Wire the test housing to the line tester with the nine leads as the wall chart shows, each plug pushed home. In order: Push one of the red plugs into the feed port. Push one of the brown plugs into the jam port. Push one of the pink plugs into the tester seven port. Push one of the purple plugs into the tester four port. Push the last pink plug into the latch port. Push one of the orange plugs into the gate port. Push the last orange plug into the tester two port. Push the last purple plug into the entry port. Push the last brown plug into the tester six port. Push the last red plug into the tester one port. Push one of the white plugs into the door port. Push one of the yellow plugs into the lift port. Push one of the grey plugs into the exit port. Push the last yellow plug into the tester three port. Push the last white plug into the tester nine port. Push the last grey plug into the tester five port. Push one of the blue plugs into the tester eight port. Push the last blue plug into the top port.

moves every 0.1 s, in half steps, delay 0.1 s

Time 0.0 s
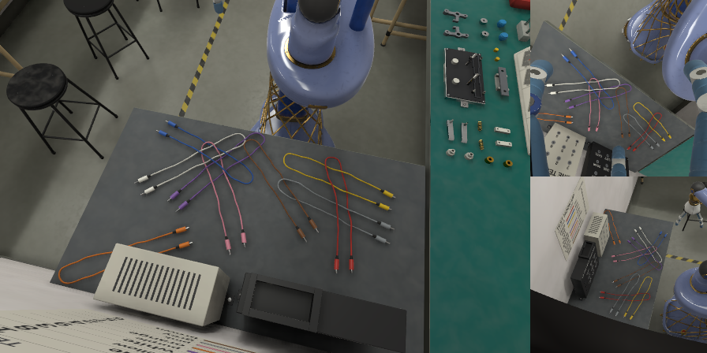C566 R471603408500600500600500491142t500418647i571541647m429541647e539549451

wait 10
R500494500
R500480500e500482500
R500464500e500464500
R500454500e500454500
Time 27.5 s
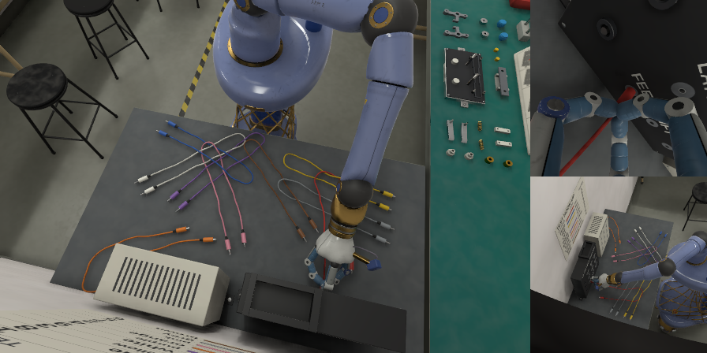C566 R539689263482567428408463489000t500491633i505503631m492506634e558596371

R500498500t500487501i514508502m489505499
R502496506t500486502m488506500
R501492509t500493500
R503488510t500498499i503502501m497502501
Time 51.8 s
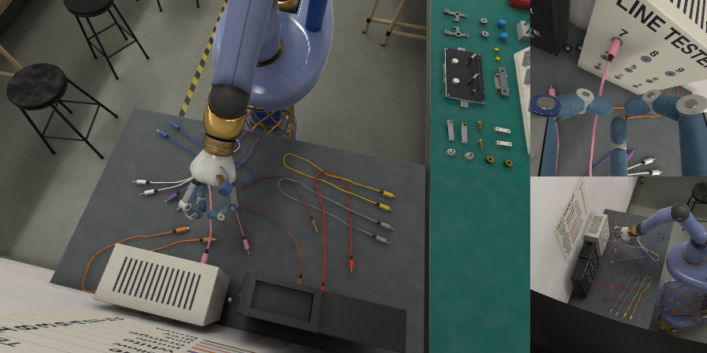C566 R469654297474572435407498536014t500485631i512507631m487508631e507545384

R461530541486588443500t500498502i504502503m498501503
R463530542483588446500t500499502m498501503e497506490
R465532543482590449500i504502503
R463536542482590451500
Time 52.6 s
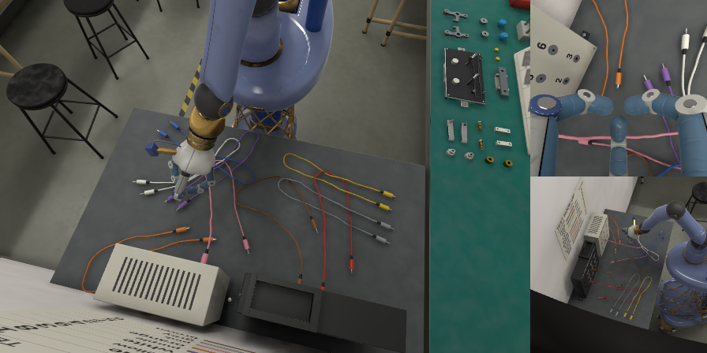C566 R454669316463583457528554579014t500485633i513508633m487507633e500548378

R483568520490544480500e421530466
R493572510495522489500e422542461
R500572503e423550459
R502562499e432548468
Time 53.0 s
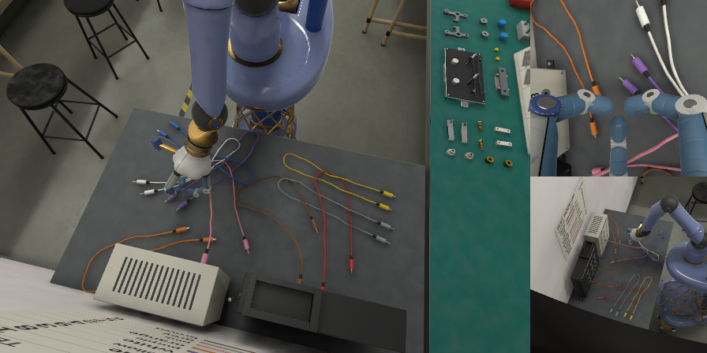C566 R450684320462585464561552559014t500485633i513508633m487507633e484555371

R502548499e446540477
R501526502e469524488
Re488508497
hold
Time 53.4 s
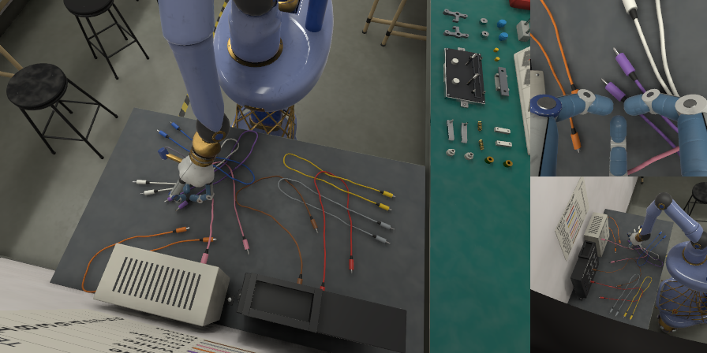C566 R451694320463585464561552559014t500485633i513508633m487507633e473563365

R500500500500500500500
hold
hold
R499504498
R498508497498500501500
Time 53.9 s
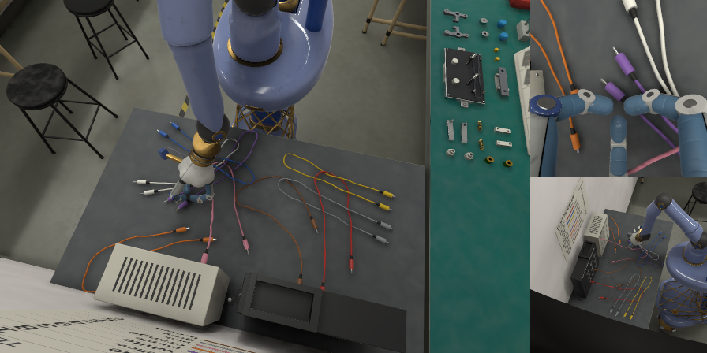C566 R451695320463585463561552559014t500485633i513508633m487507633e473563365

R498510497e486512495
R498510497498502501500e485514496
R498510497m500501500e483514497
R499510498e483512497
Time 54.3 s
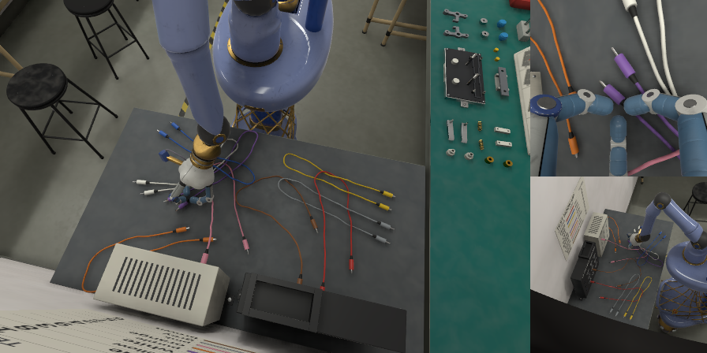C566 R450697319462585463561553558014t500485633i513508633m487507633e470565364

R499510498e482512496
R497510500498500501500e480514497
R499512498e482514499
R500510500e482514499
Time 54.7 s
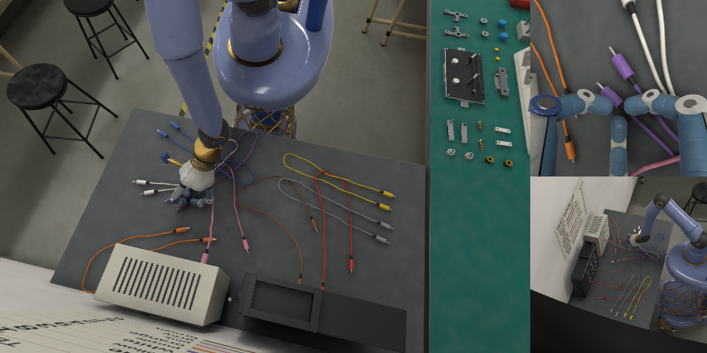C566 R449700319461584463561554558015t500485633i513508633m487508633e466569364

R500510500e488512497
R500510500e491512494
R500500500
Ri500502501
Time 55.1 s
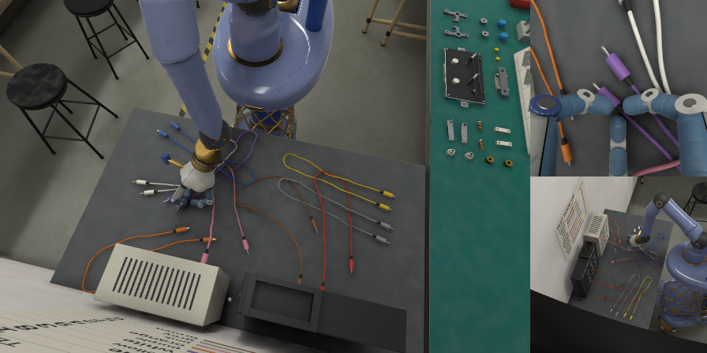C566 R450701319461584463561554558014t500485633i513506632m487507632e464570363

hold
Ri500502501m499501500
hold
Ri500503501
Rt500501500i499502501m501500500
Rt500505500i496499500m504498500
R500504500i496498500m504497500
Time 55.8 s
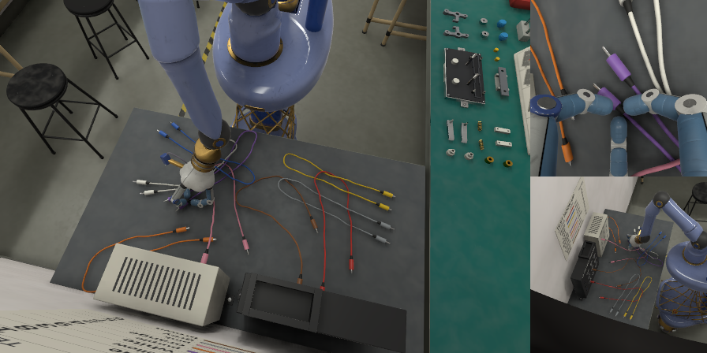C566 R450700319461584463561554558015t500485633i513507632m486508633e464570364

Rt500505500i495498500m504497500
R500506500t500499500i496498500m504497500e492508499
Ri496498500m505498500e488508501
Rt500501500i498499499m502499499e484510502
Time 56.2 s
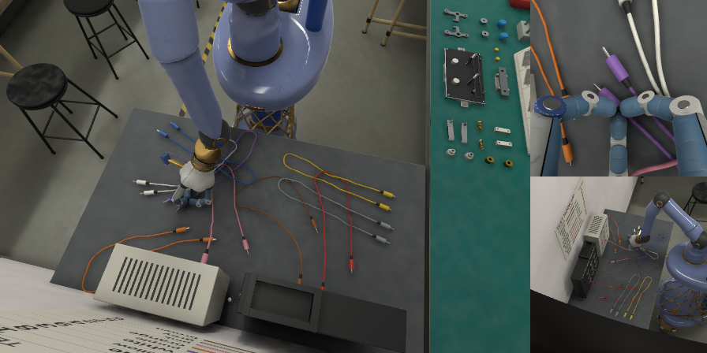C566 R449700319461584462561554558006t500488632i509505633m490505633e463570364

R499500498t500504499i496499497m504499497
R499494498502500499500i495498496m504498496
R499488498t500505498m505497495
R500482500502500499500i494497495m506497495
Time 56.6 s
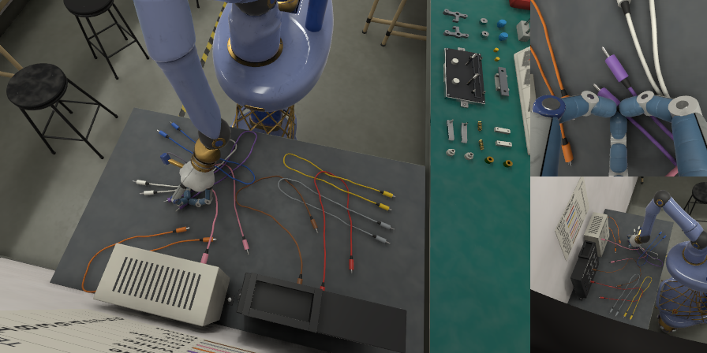C566 R450700319461584463561554558005t500489632i509505633m491505633e462570365

R502484499t500503498i493497495m507497495
R502492499502500499500t500503499i492497495m508497495
hold
hold
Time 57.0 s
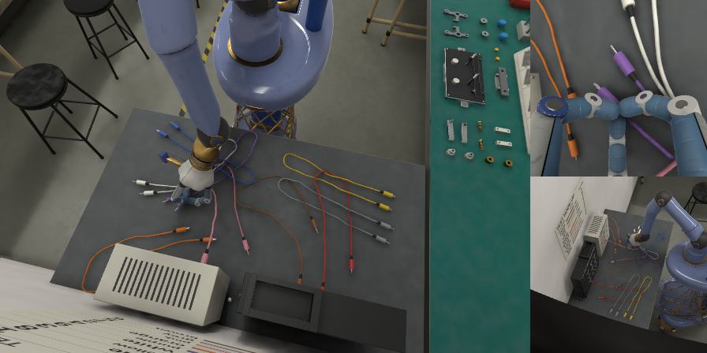C566 R450697319462585464562553559002t500492630i509503632m491503632e463567366

R498482501
R498464501t500505497i489495492m511495492
R498448501i488495491m512495491
R500438500t500506497i487494491
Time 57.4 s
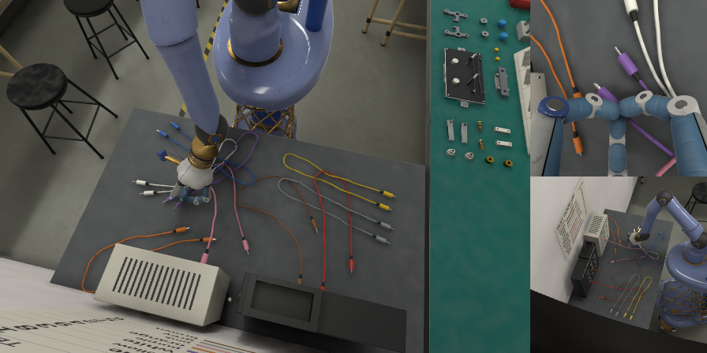C566 R450692319462585464562552559001t500493630i509503633m491503633e467561370

R500432500i487494490m513494490
R500434497500498497500t500506496i486493489m514494489
R505438486500490493500t500507495i485493488m515493488
R510444476496482488500i484492487m516493487
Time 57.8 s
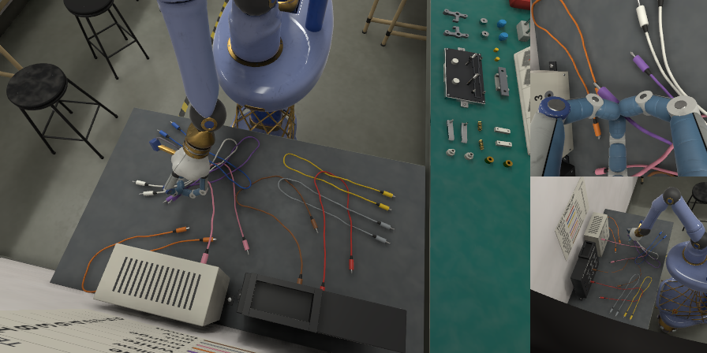C566 R450680319463585463562552559001t500493630i508504633m491504633e473553377

R515448467491476481500
R517452458488470477500t500508494i483491486m517492486
R521456450484464472500
R524462445480460470500t500510493i482491484m518491484
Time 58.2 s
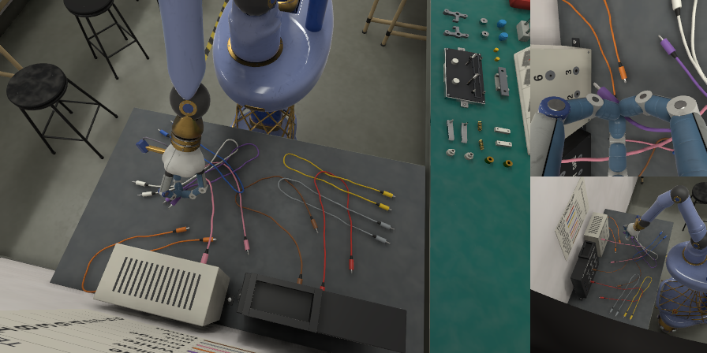C566 R453668312481586453557549566001t500493630i508504633m491504633e474547386

R523470444479462471500i481490483m519491483
R523478444477466472500
R527496448478472477500t500511492i480490482
R529512454481480481500m520490482
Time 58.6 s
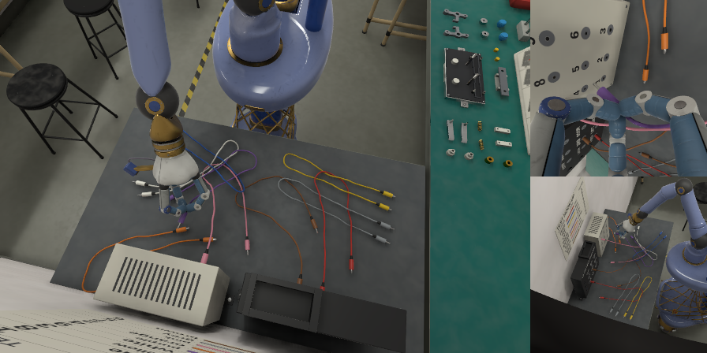C566 R460662300512580441547548574000t500494630i508504633m491503633e456552392

R531530460486488488500
R535544467
R536546474
R537540480499500498500
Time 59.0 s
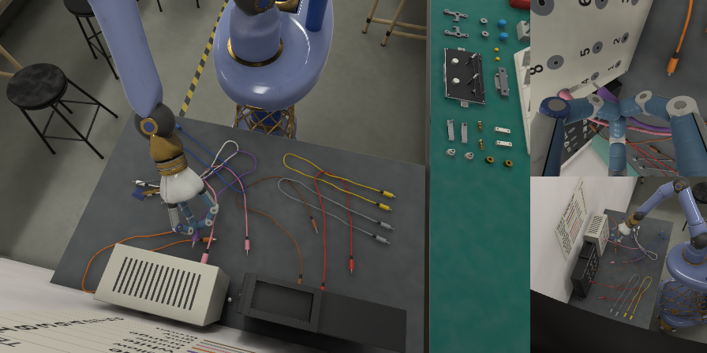C566 R467668291525573436544551574000t500494630i508504633m491503633e440566390

R534528485
R525518490
R514510495
hold
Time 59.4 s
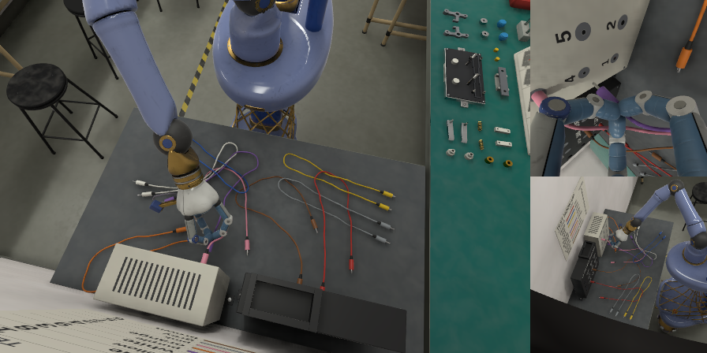C566 R473674288525572436544551574000t500494631i508503633m491503633e436575385

hold
hold
R501504482498502501500i480490482
R500506466
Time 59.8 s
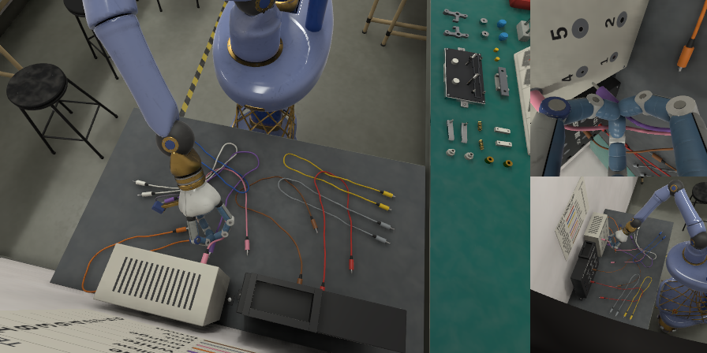C566 R474675288525572436544551574000t500494631i508503633m491503633e435576385

R499504471497502500500
R497500485
R497498492
R499500491
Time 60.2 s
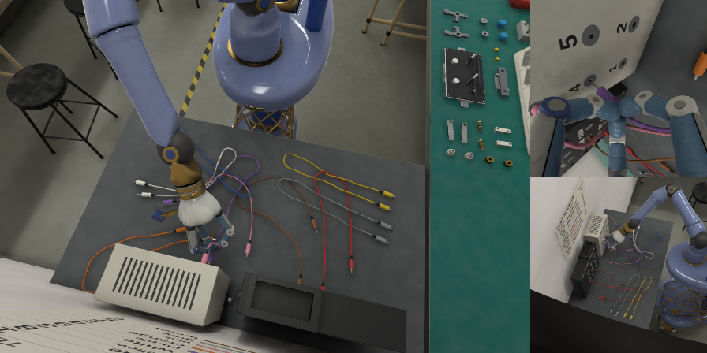C566 R474676282524571434545552573000t500494631i508503633m491503633e436578381

R499500491
R497500492
hold
hold
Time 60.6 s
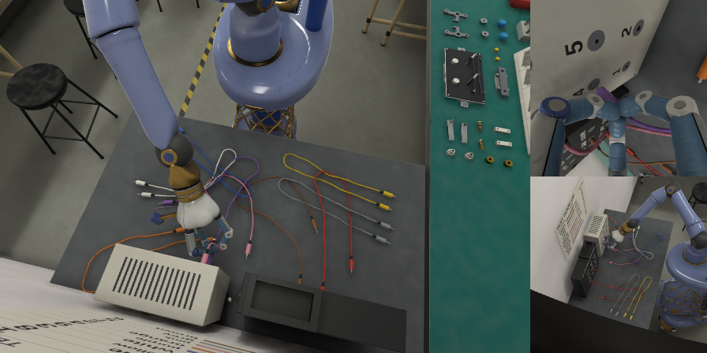C566 R473676281524571434545552573000t500494631i508503633m491503633e437578380

hold
R502502499492506503500
R500502497482510506500e421600541
R498498497476512505500
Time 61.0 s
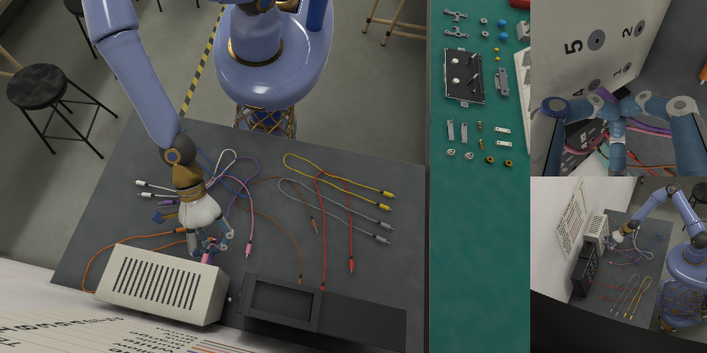C566 R474676280521569431546555570000t500494631i508504633m492503633e434582381

R495494494475512503500
R498494487482508503500
R497498485
R494500482497502500500t500511492
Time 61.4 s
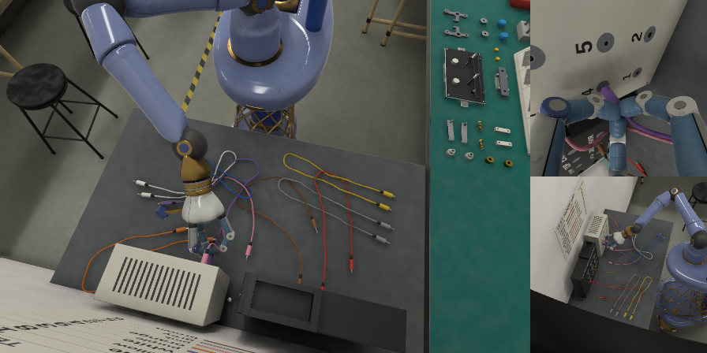C566 R473675279515560421548565558000t500494631i508504633m492504633e422602388

R495500479
R497500482
hold
hold
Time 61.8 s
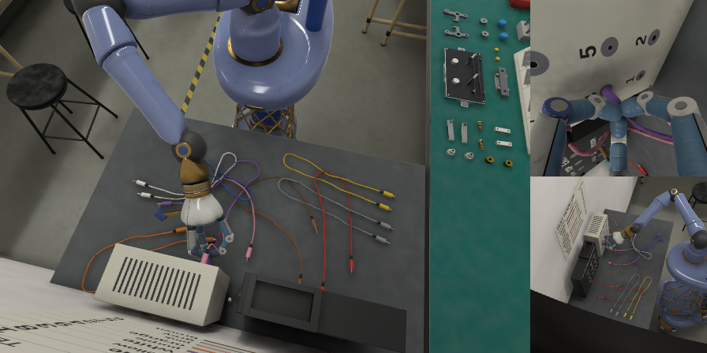C566 R472675278515559421549565558000t500496630i508505634m492505634e422602388

R499500491
R499500496t500503495i486491487m513492487
R500500497t500492501i500499495m500500495
R500500497t500484502i510505499m491506499
R500496500t500484503i511507500m489507500
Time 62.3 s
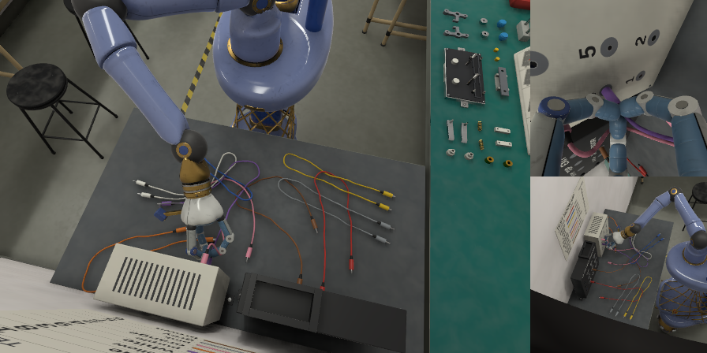C566 R472675278514559421549565558003t500492630i509505632m491505631e422603388

R499494508i511507502m488507502
R497492512i505503500m491505501
R493490515t500499500i501501500m493503501
R487484519
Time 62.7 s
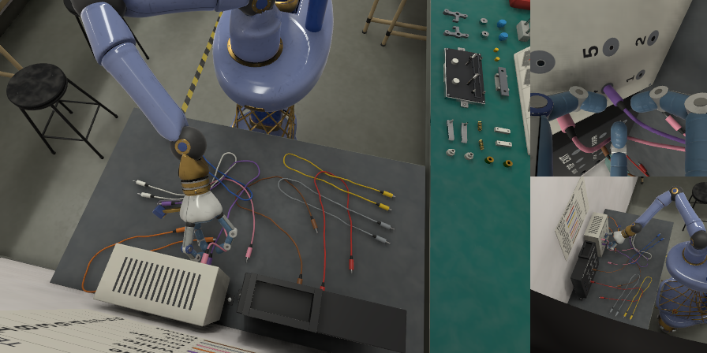C566 R472674280515559421549565558030t500478633i520511632m479513632e421602389

R479476525t500505500i498499500m500499500
R471466531t500506500i496498500m508495500
R466456532501498502500i496498500m510494500
R470450530503492508500t500503500i496498500m504498500
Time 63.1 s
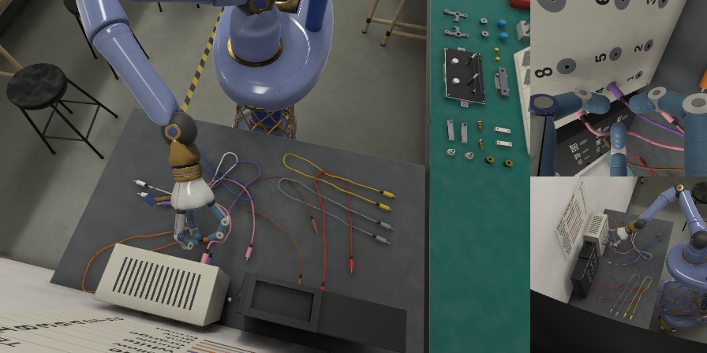C566 R467668285514559421549565558024t500482633i517510632m480511633e420596396

R479450525508486514500i497498500m504498500
R493454518514476522500t500502498i496497498m504498497
R505458511520466530500t500501500i499499500m502499500
R520462503523456538500t500503498i496498497m504497497
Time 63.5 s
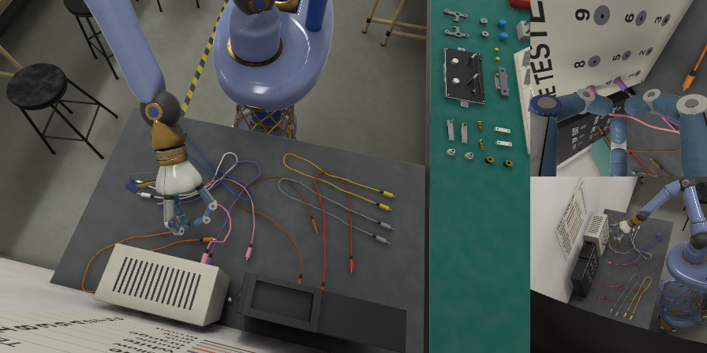C566 R463658291517566427532566568015t500485632i513507632m486508632e430573400

R528462494523446545500t500499501i501500501m500500501e704388430
R536464491523438548500e663438445
R539476496524434550500e615474458
R543488498521430552500e580490467
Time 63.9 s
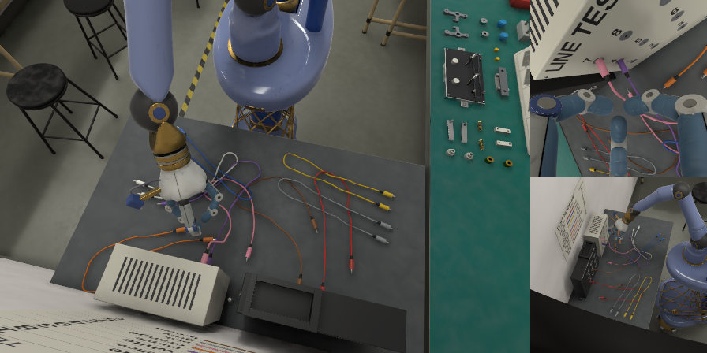C566 R470651291519582447480556580014t500485632i513507632m487507632e466549387

R548498497514426554500
R551504495507426554500
R552510497502426553500
R553514498496428555500
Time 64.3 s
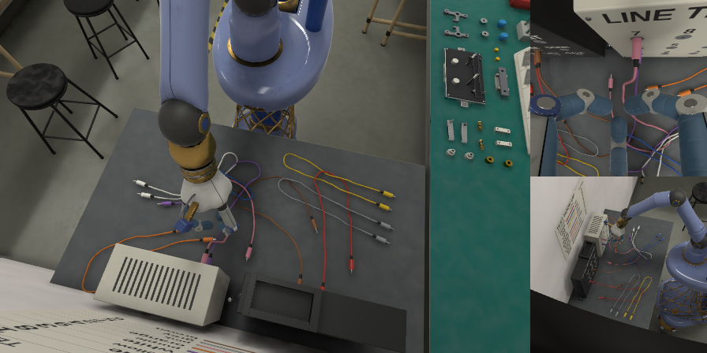C566 R480651290508592462424530557015t500484633i514507632m487508632e480548382

R552520499491430556500
R547528500490438554500
R541538502489446550500
R536550501491458541500
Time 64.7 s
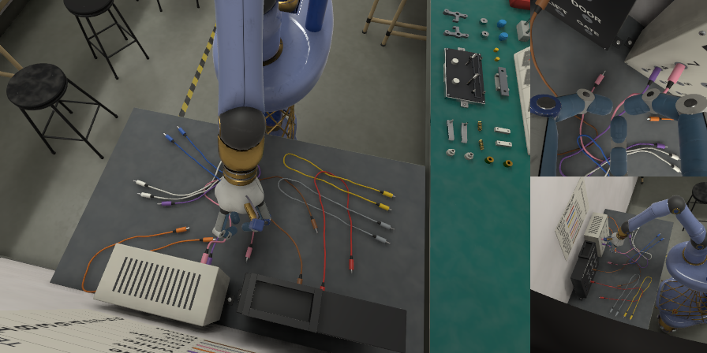C566 R489656290491590457401495511015t500484633i514507632m487508632e493547379

R527560503494470532500
R516568501495480521500
R507574502498490511500
R501578502
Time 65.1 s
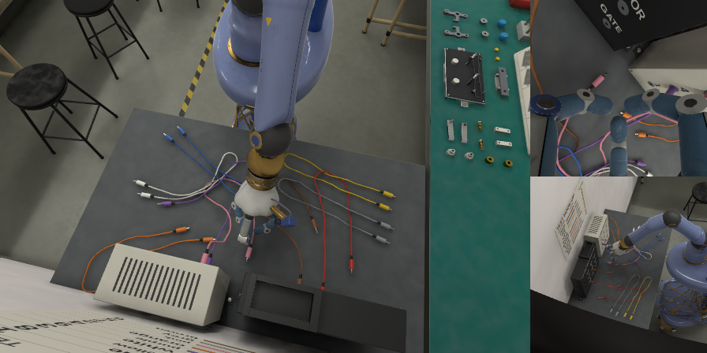C566 R494669290482585451404475491015t500484633i514507632m487508632e511552374

R498580501498500501500
R498580501
R498578501e553568464
R498568501e545562470
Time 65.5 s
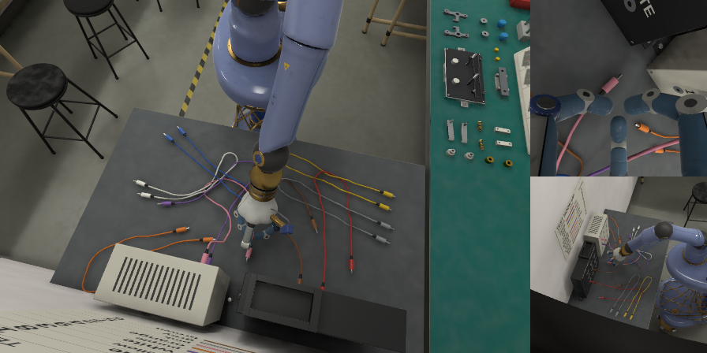C566 R494686290482585451404474490015t500484633i514507632m487508632e522564365

R500554503e531550478
R498530501e518528487
Re506512495
hold
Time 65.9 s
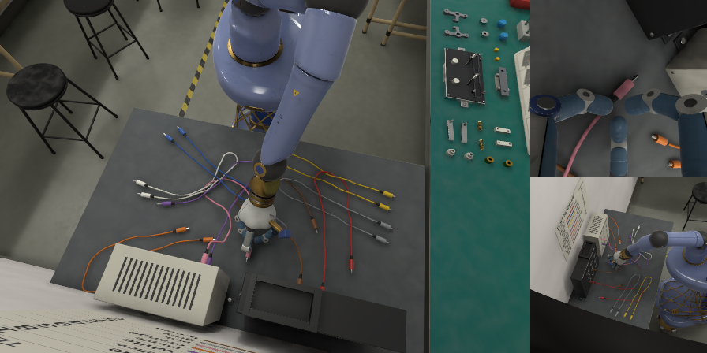C566 R494695290482585450404474491015t500484633i514507632m487508632e528575360

hold
hold
hold
hold
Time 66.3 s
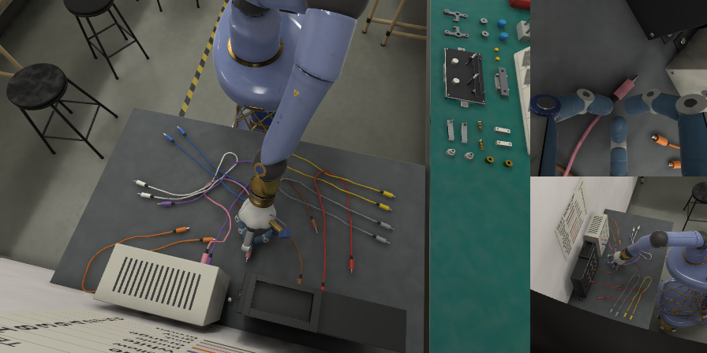C566 R494695290482585450404474491015t500484633i514507632m487508632e529575360

R500502500
R498504497500496500500
R498506494498492501500
R497508492498492501500
R497508492497492500500
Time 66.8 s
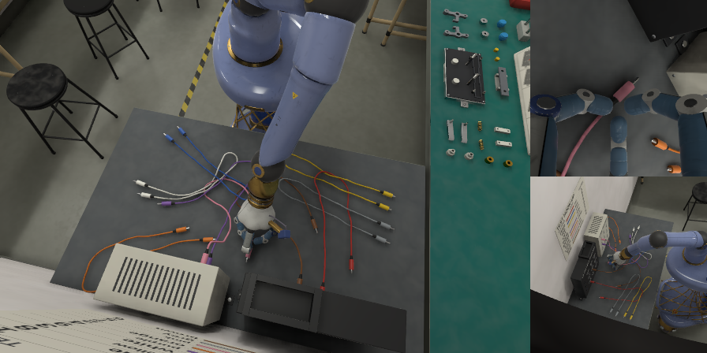C566 R494697289483584449405473487015t500484633i514507632m487508632e528576359

R495508494497492500500
R495510496500494500500
R498510497500496500500
R498510497500496500500
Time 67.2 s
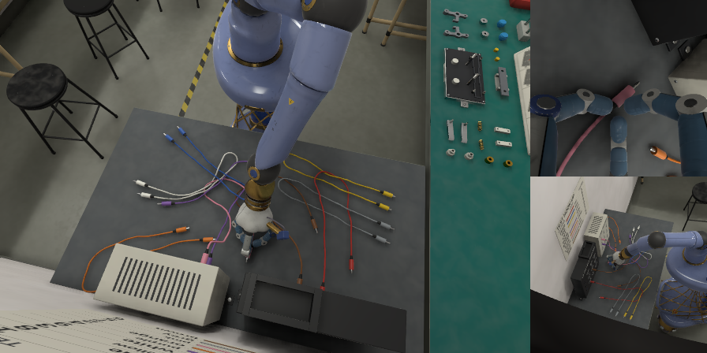C566 R493699287485584448405473483015t500484633i514507632m487508632e528578357

R499510498
R500510500500498500500
R500510500
R500500500
